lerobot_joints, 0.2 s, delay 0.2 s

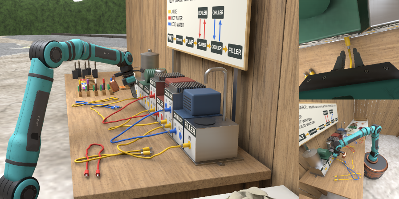R joints -38 16 87 -11 65 -135, 717 464 74, 26 -1 -97, -5 -100 0, 25. Base. Camera 180 -1420 536, 31 92 -24, 95 -32 -1
{"j1.pos": -38.0, "j2.pos": 16.3, "j3.pos": 87.1, "j4.pos": -10.9, "j5.pos": 65.2, "j6.pos": -135.3, "grip.pos": 22, "forward.pos": 0.0, "left.pos": 0.0, "turn_left.pos": 0.0}

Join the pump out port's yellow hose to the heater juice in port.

{"j1.pos": -40.5, "j2.pos": 9.7, "j3.pos": 92.6, "j4.pos": -17.0, "j5.pos": 72.0, "j6.pos": -106.3, "grip.pos": 22, "forward.pos": 0.2, "left.pos": 0.0, "turn_left.pos": 0.0}
